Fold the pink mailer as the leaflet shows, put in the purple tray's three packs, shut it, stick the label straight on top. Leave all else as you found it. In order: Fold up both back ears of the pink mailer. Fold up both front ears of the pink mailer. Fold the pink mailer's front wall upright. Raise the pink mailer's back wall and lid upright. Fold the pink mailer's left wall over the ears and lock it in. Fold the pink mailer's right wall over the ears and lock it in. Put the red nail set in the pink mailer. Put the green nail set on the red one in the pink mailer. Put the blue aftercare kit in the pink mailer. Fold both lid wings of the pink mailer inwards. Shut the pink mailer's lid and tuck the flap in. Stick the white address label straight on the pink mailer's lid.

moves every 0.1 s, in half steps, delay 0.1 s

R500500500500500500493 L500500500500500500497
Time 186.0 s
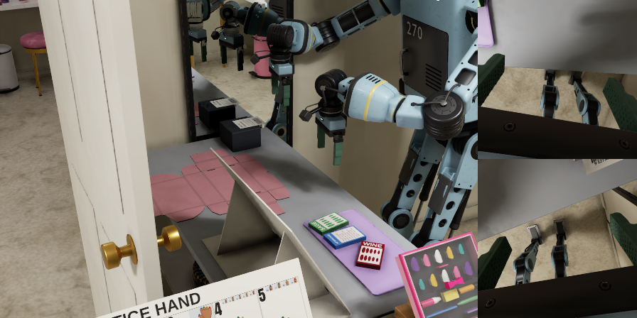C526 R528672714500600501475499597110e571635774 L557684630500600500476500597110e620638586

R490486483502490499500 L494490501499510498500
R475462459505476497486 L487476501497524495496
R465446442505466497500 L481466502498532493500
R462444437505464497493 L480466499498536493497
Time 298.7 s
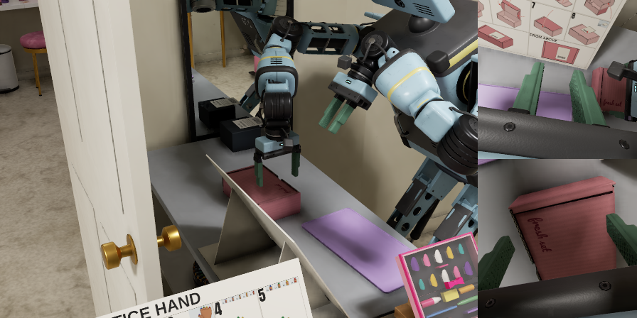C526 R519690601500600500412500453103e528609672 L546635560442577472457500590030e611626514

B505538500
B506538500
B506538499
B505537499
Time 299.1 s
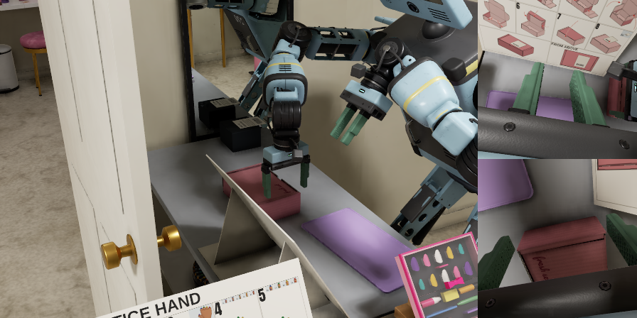C526 R523690586500600500412500453103e532609660 L550635546442577472457500590030e614626502

B505536500
B505534500
B505532500
B504529500
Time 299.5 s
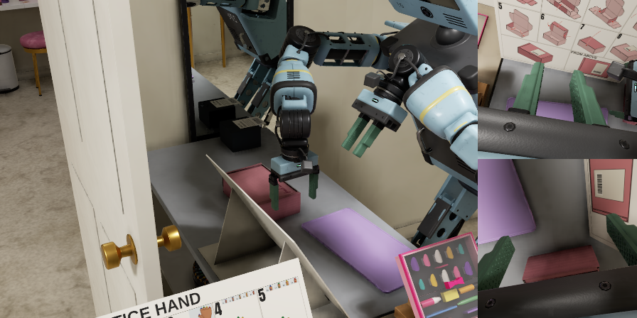C526 R527690570500600500411500454103e537609641 L554635529442577472457500590030e619626484

B504527500
B503523500
B503520500
B502517500
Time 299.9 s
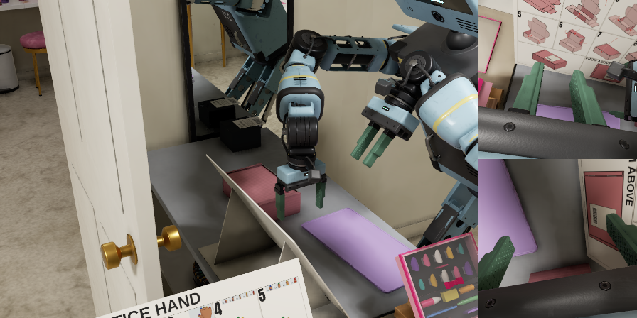C526 R530690560500600500411500453103e539609633 L557635520442577472457500590030e621626476

B502512500
B501508500
B501504500
hold
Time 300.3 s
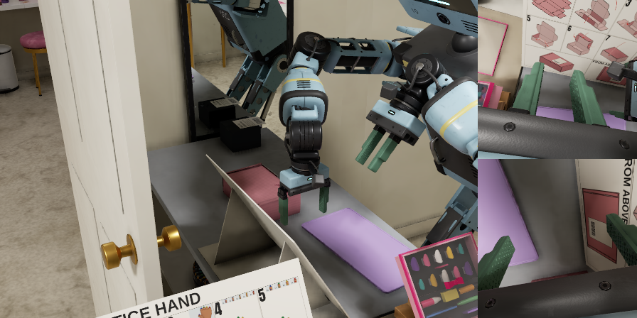C526 R531690556500600500411500454103e541609627 L558635515442577472457500590030e623626470

hold
hold
hold
hold
E492499
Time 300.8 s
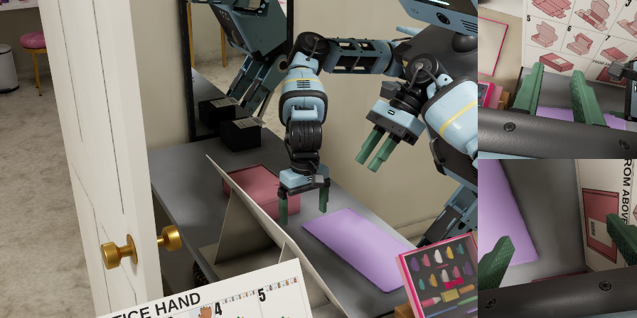C526 R531690556500600500411500454103e541609627 L558635516442577472457500590030e622626470

E472497
E443494
E410490
E381487
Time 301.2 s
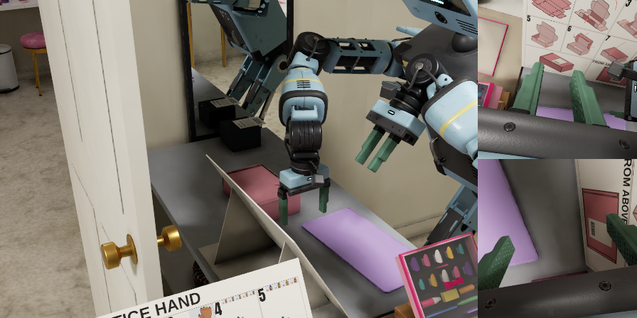C526 R531690556500600500411500454103e541609627 L558635515442577472457500590030e622626470

E360484
E348483
E345482
E353483
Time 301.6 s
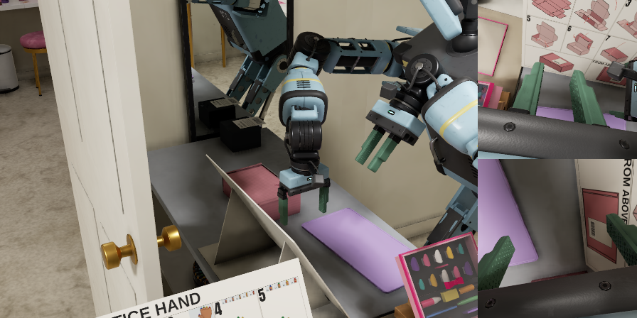C526 R531690556500600500411500454103e541609627 L558635516442577472457500590030e622626470

E369485
E394488
E426492
hold
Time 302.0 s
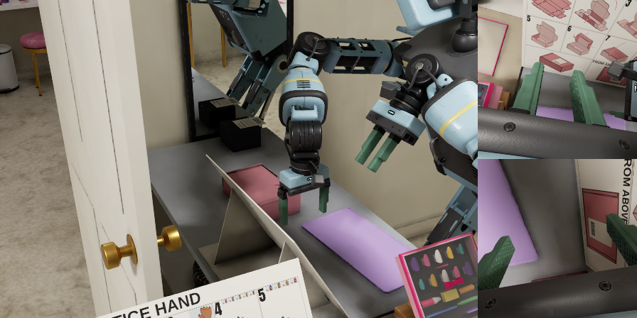C526 R531690556500600500411500454103e541609627 L558635516442577472457500590030e622626470

hold
hold
hold
hold
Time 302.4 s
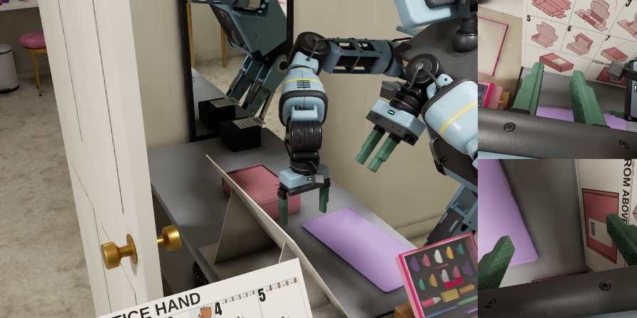C526 R531690556500600500411500454103e541609627 L558635515442577472457500590030e622626470

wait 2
R496498531503484502500
R493498565507470504497
R489496579507466504500
R492496578508464503500e492478557
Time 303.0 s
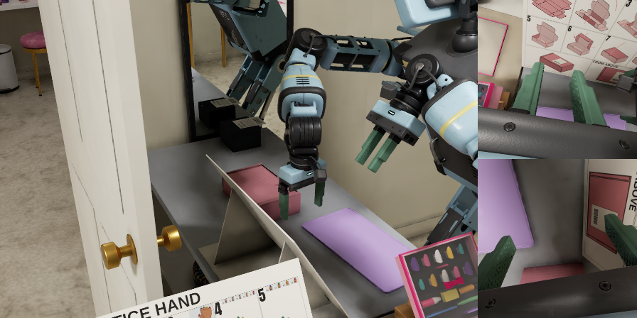C526 R530690565498600502419499441100e539607633 L558635515442577472457500590030e622626470

R491496576508464503500
R491496576509464504497
R492498578509464504500
R490496577508464503500
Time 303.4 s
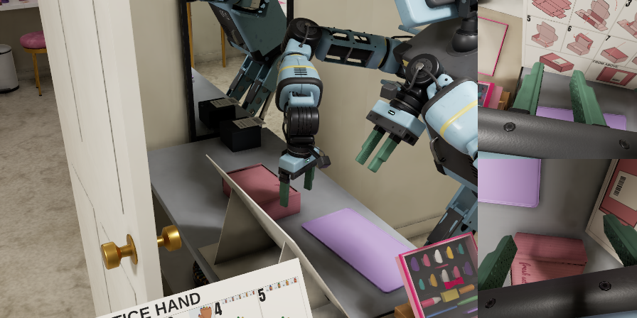C526 R528689581494600507438502422097e537604646 L558635515442577472457500590030e623626470

R490496577508464503500e503482562
R491496576508464505497
R490496574508464505500
R490496574508466503500
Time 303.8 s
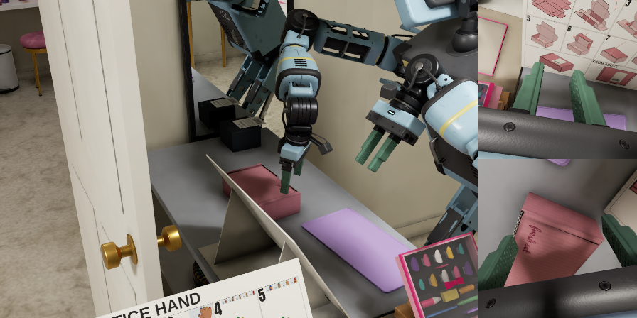C526 R526688600488599510465505407094e538600663 L558635515442577472457500590030e623626470

R490496577508466503500e508512575
R490496577509464504497e512514577
R490498577509464504500e516514578
R491496576508466505500e520524582
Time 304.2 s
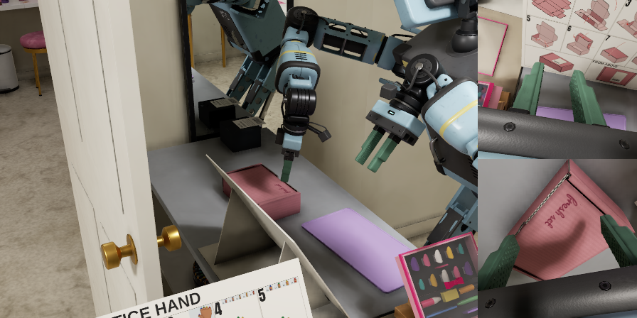C526 R525688614484598512488510401091e540602676 L558635516442577472457500590030e622626470

R491496576508466505500
R491498576508464503497e531522577
R490496574508464503500e537524579
R490496574509466504500e540538581
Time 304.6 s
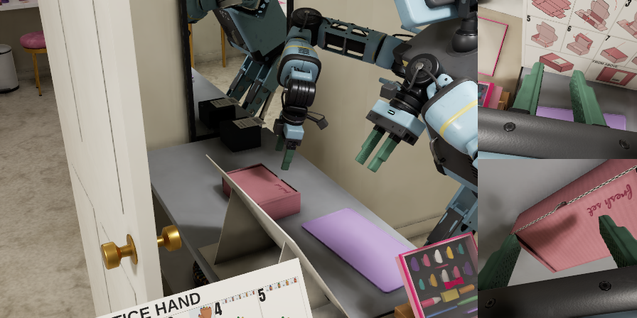C526 R523687633477597511517515403088e547608698 L558635515442577472457500590030e622626470

R490496577509466504500e549534582
R490496577507464504497
R491498576508464503500
R492496574509464504500
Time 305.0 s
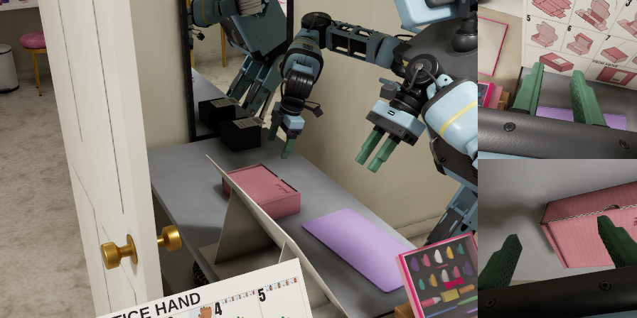C526 R521686649472595510542521412085e559615715 L558635516442577472457500590030e623626470

R492496574509464504500
R491496576509464504497
R491496576508466503500
R492496571507468504500
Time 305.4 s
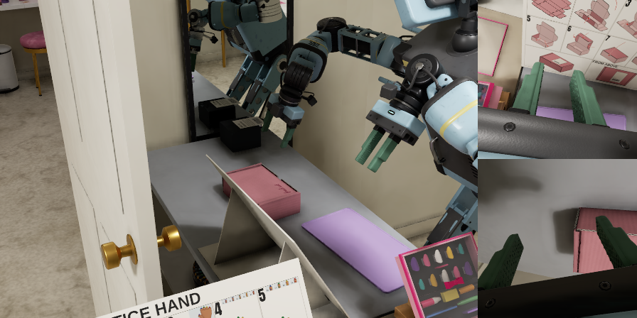C526 R519685663467594507561527426082e570621725 L558635515442577472457500590030e623626470

R496498543505478503500
R498500513
hold
hold
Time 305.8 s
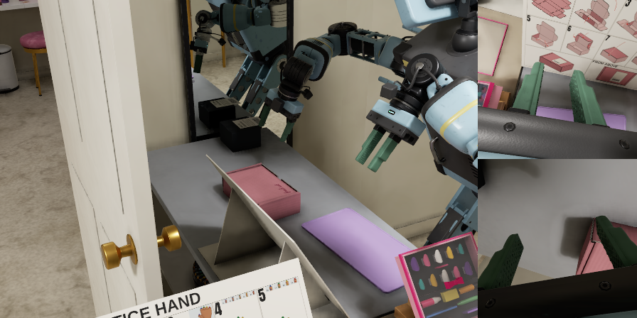C526 R518685670465594505570530435082e581626731 L558635516442577472457500590030e623626470

hold
hold
Re497498501
R501500498e497496501
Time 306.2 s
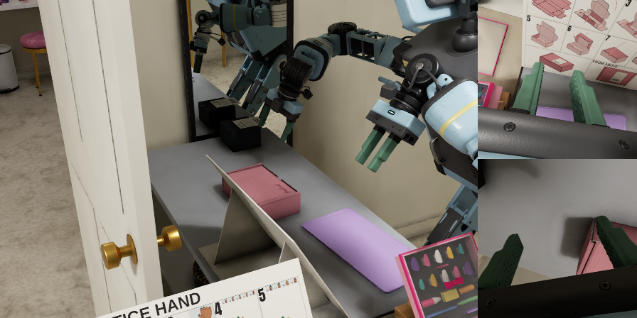C526 R518685670465594505570530435082e580626731 L558635516442577472457500590030e623626470

Re497498501
Re499500502
Re499500502
Re499498502
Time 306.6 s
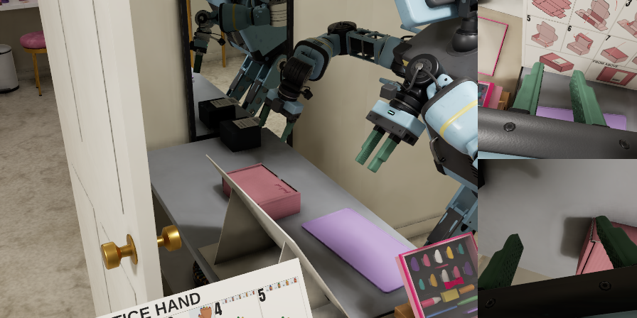C526 R518685670465594505569530435082e580625731 L558635515442577472457500590030e623626470

Re499498502
R500502500e499500502
R500502500498500499500e499500502
Re499500502
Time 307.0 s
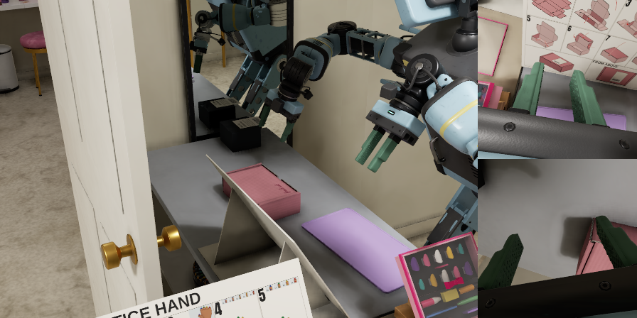C526 R518685670465594505570529434082e580625731 L558635515442577472457500590030e623626470

Re499498502
Re497500501
Re497500501
Re497500501
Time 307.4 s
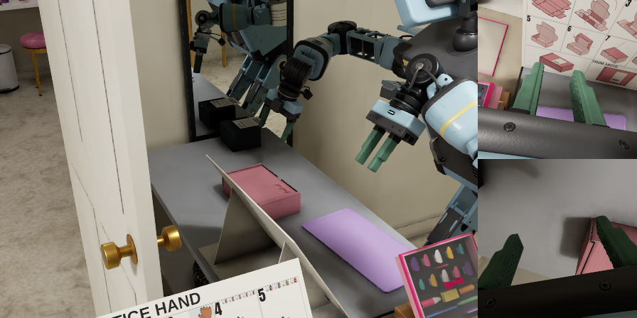C526 R518685670466594505570529434082e580625731 L558635515442577472457500590030e623626470

Re499498502
Re499498502
Re499500502
Re499500502
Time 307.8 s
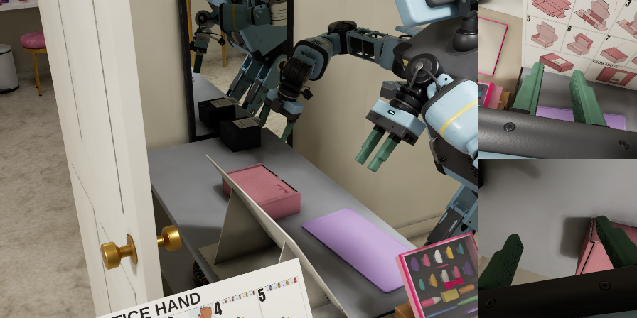C526 R518685670466594505570529434082e581625731 L558635516442577472457500590030e623626470

Re501500503
Re501498503
Re501500503
Re501500503
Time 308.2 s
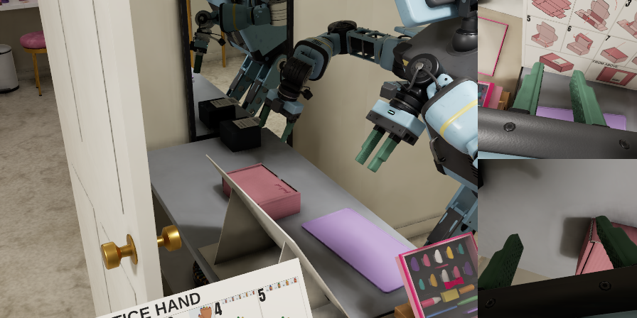C526 R518685670465594505570529434082e581625731 L558635516442577472457500590030e623626470

Re501500503
Re501498503
Re501498503
Re501500503
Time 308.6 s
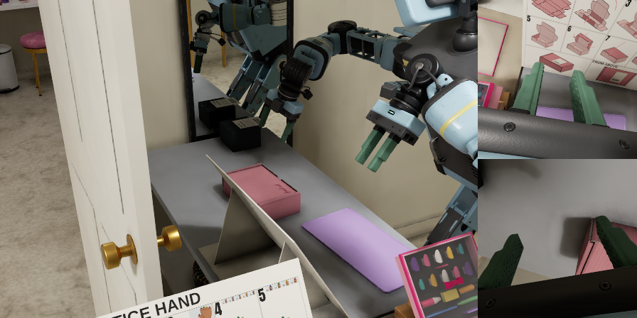C526 R518685670465594505570529434082e581625731 L558635516442577472457500590030e623626470

R500502500500502500500e501500503
Re501500503
Re495460497
Re485384483 Le498502499
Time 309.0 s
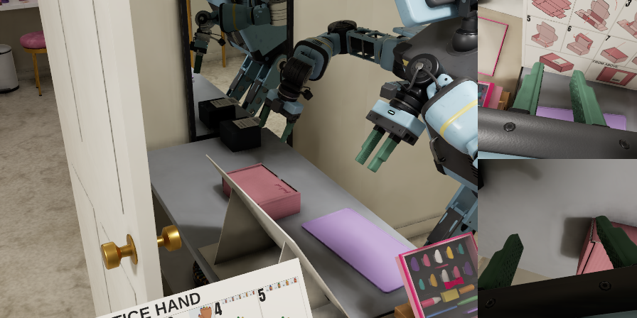C526 R518685671465594505569529434082e581624731 L558635516442577472457500590030e623626470

R501518513503492499500e478298450
R496510536507474500500e492278447
R480472545510456507497
R476472540516442508500e482232419
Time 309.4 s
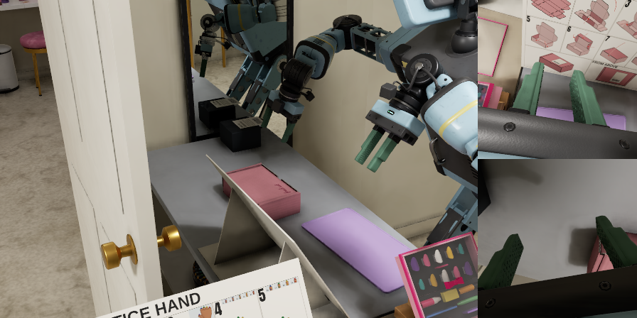C526 R521688680467594504565526429078e588617734 L558634516442577472457500590030e622626470

R469472532519432508500e451200367
R465474527519426508500e417184309
R463478524520418506500e384200257
R461484523520412506497e364246237
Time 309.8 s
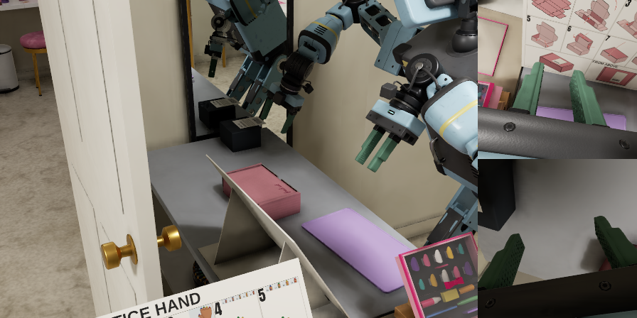C526 R520685691463593505570532436079e592598731 L558635516442577472457500590030e622626470

R464490526519408503500e361312252
R471496534516408498500e382386304
R482498550514418497500e422452382
R496498569509438497497e470498469
